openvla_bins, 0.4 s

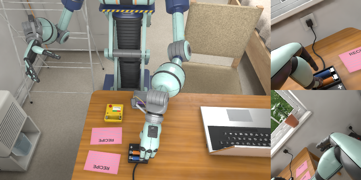R -351 -91 801, 80 59 -12, -59 73 -34, 96, tips 15 -12 123, 21 106 124, 4 106 125, -13 107 122. L 21 236 747, -21 74 64, 2 -65 76, 10, tips 15 -29 125, 16 -64 126, 6 -44 74, -10 -40 66. Camera 765, 0 -65 -76

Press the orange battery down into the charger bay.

128 128 128 128 128 128 255 128 128 128 128 128 128 128 128 128 128 128 128 142 86 112 113 121 130 86 128 138 128 128 117 128 128 128 128 128 128 128
